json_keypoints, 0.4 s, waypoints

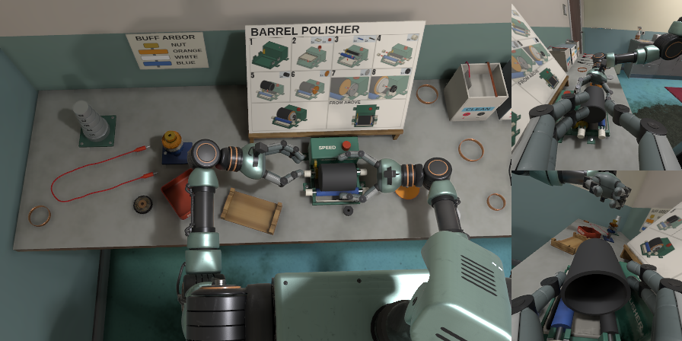R 468 -59 76, 9 97 -22, 94 -1 34, 84, tips 0 -51 145, 12 50 147, -12 50 147. L 461 76 185, 0 -95 -30, -100 0 0, 20, tips 0 19 145, 12 -18 146, -12 -18 147. Base. Camera 28 181 1256, 37 0 -93, -3 -100 -1
{"right": {"points": [457.5, -176.1, 102.4, 419.4, -58.9, 58.6, 517.3, -60.0, 94.4], "thumb": [0.0, -51.3, 145.2], "index": [11.5, 49.9, 146.7], "middle": [-11.5, 50.1, 146.5]}, "left": {"points": [461.2, 190.3, 220.8, 440.5, 76.0, 184.8, 480.9, 75.8, 184.7], "thumb": [0.0, 19.4, 145.3], "index": [11.5, -18.4, 146.3], "middle": [-11.5, -17.9, 146.6]}, "base": [0.0, 0.0, 0.000]}

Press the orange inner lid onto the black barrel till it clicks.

{"right": {"points": [457.9, -205.6, 111.1, 419.3, -89.1, 65.7, 517.7, -89.7, 100.5], "thumb": [0.0, -51.2, 145.2], "index": [11.5, 50.3, 146.6], "middle": [-11.5, 51.1, 146.4]}, "left": {"points": [463.7, 177.6, 168.6, 442.6, 59.6, 147.0, 483.5, 59.4, 146.7], "thumb": [0.0, 20.0, 145.5], "index": [11.5, -18.3, 146.7], "middle": [-11.5, -18.7, 146.0]}, "base": [-0.2, 0.2, 0.000]}
